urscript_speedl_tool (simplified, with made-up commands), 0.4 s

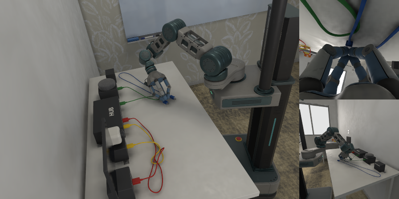R -13 743 1065, 35 67 -65, 93 -32 16, 6, tips 0 -12 158, 10 0 157, 0 13 158, -12 0 158. Base. Camera 778, -8 57 82, 99 13 0

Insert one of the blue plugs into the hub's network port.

speedl(in_tool([-0.006, -0.007, 0.004, -0.32, 0.32, 0.47]), a=5)
rq_move(255)
set_thumb([0.000, 0.012, -0.006])
set_index([-0.017, 0.000, -0.008])
set_middle([0.000, -0.019, -0.010])
set_ring([0.020, 0.000, -0.008])
set_base([0.000, 0.000, 0.000])
